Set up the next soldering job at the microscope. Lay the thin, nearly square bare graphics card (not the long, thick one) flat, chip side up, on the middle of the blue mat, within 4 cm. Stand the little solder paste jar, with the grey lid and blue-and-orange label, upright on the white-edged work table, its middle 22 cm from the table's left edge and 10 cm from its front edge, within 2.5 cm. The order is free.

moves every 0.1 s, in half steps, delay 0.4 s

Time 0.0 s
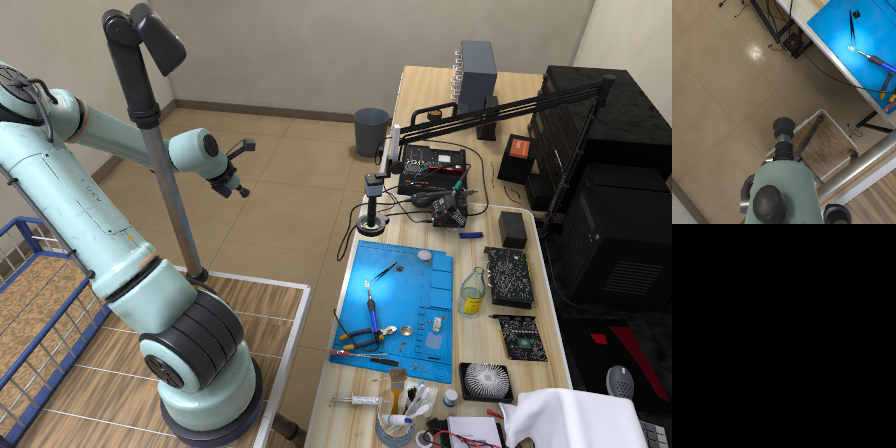C541 R442663467535586537576497435040e384566385

hold
R489502505503496503500
R475510514504492509500
R456516521508486515500
R436518525510480518500
R417514521513476522500
R405508516514476525500
R397496506512476526500
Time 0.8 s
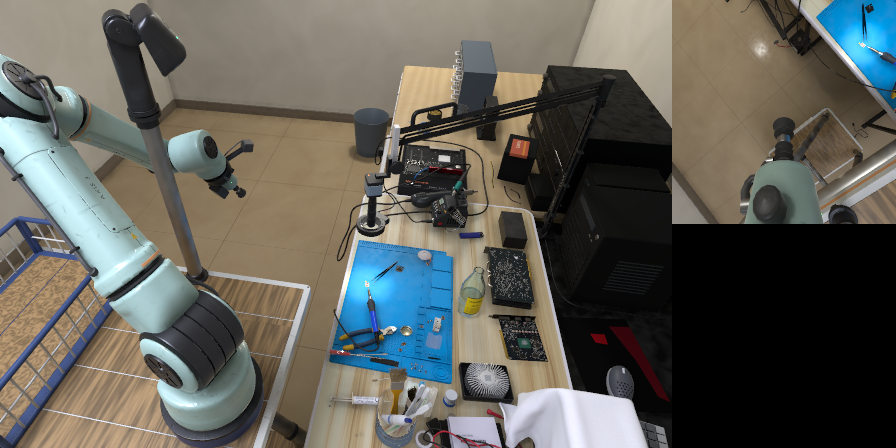C541 R438665469529586541579503438040e386564386

R394484494512474524500
R394474484509474522500
R398464475507474521500
R404454467504474518500
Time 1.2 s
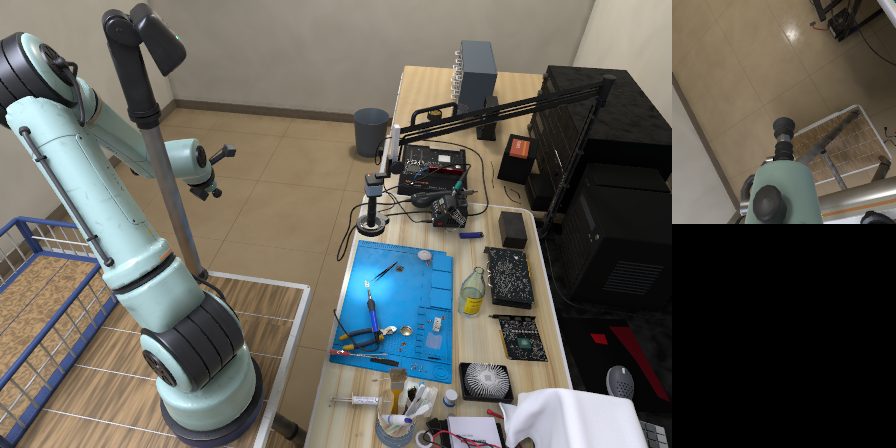C541 R419668473507585552586522454040e396558387

R411446461504474516500
R420436457501476512500
R430426457498476509500
R440418452497474507500
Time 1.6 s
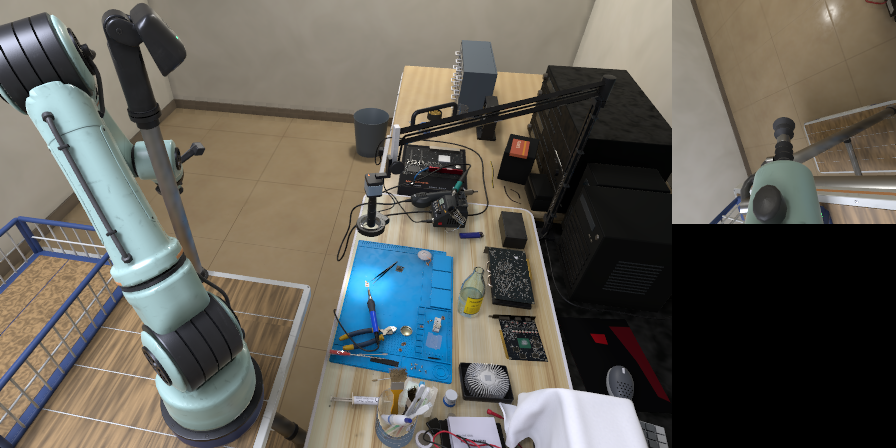C541 R397662469483581556588538473040e407551383

R451412450497474507500
R464410445495476503500e574474446
R474410440492478502500e571478442
R482416432491480498500
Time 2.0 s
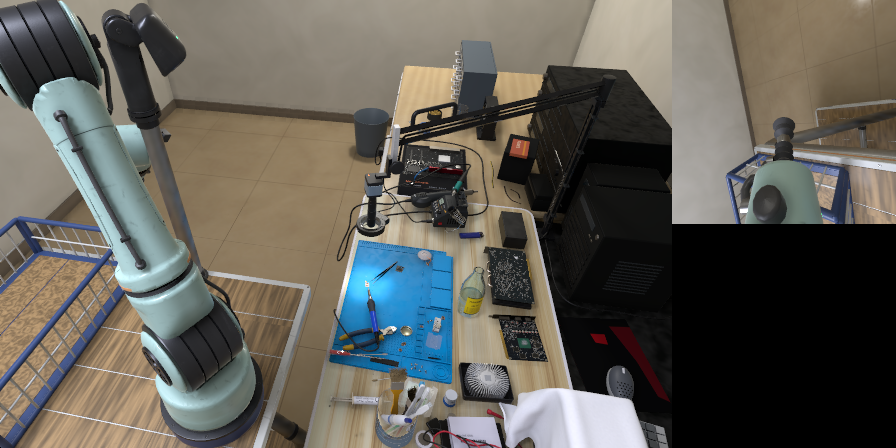C541 R380647460466579552589545490040e417544373

R489422425491480496500
R495432415492484494500
R501442409493488489500
R506448404497490486500
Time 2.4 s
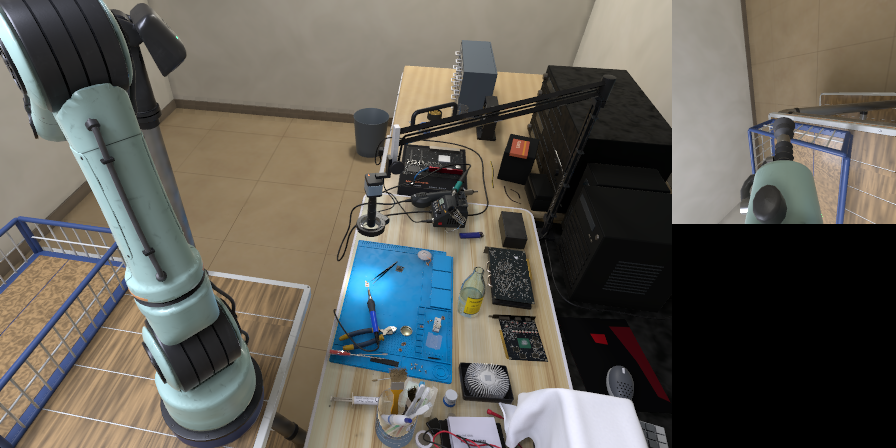C541 R373625445456580540588547505040e435537356

R512452403503494485500
R523454404509498486500
R535450412511500487500
R549448421512500489500
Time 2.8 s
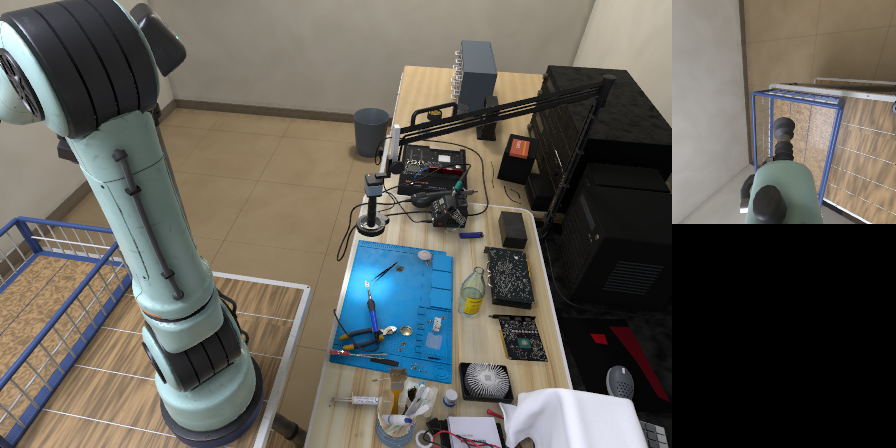C541 R373613428457584533590542511040e444536344

R559446429510500491500
R570450439508502492500
R578452445508502492500
R585458451507502494500e573552434
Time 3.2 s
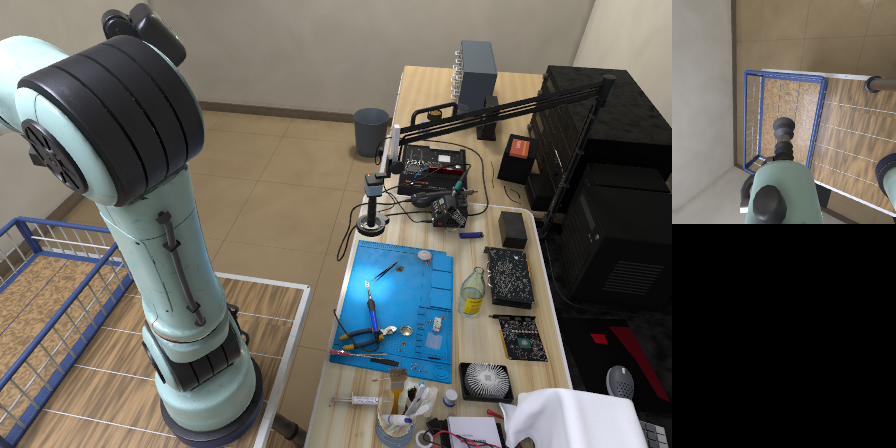C541 R379602407465585538594531516040e458539324

R590464456503502495500e573556444
R598470469499502496500e565554452
R603478484497504497500e556552460
R599490512497506497500
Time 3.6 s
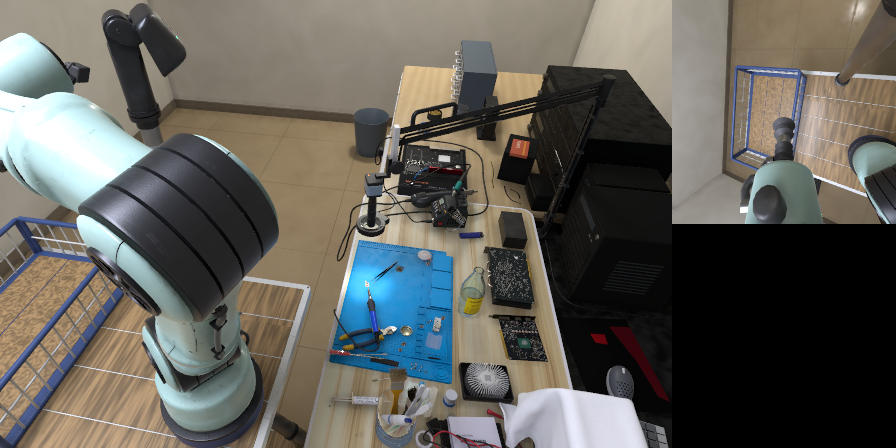C541 R396591393470584545595525516040e473548305

R591500545497510497500
R580510570497516497500
R569518585499520496500
R565522592501522496500
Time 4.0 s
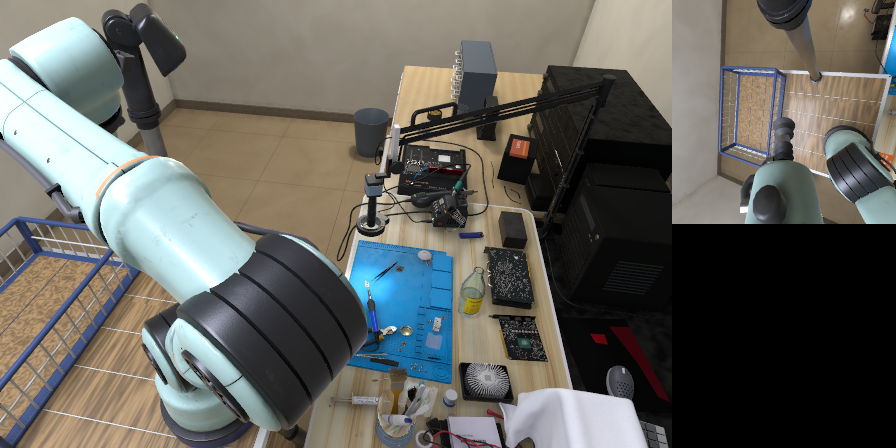C541 R418585387473584547596523514040e488561294

R561526593503524493500
R562528590504526493500
R568530587506526492500e446458539
R572532582508528490500e444460542
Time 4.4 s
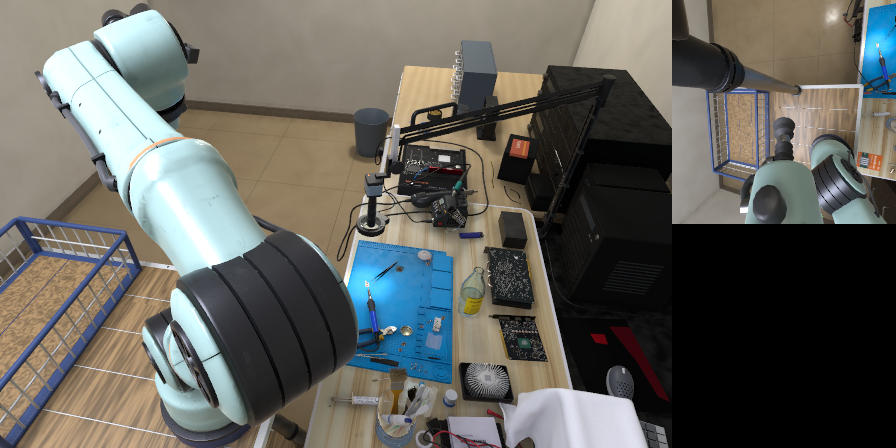C541 R436588402481585548598521502040e487560294

R575532577510528489500
R580530570510528491500
R582530561510528491500
R575528548508526492500
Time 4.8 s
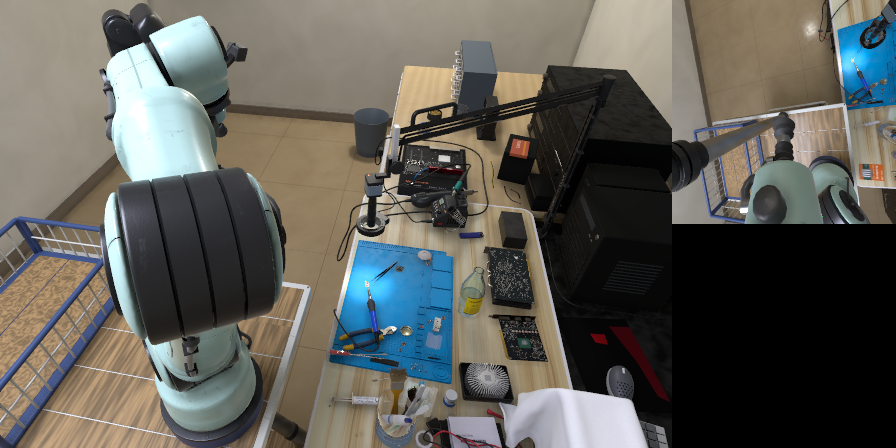C541 R450594421495584553597516484040e475551302

R562524537507522494500
R540516523503514495500
R517506510
hold
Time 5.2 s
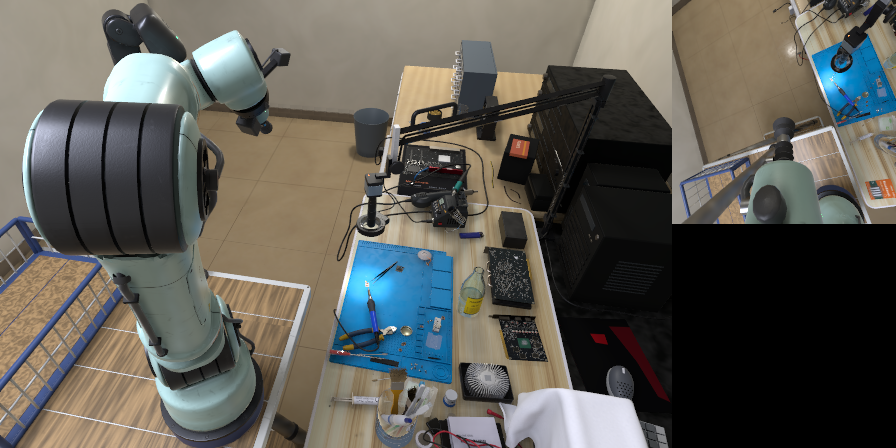C541 R468601435512581558593512465040e463543312

hold
hold
hold
hold
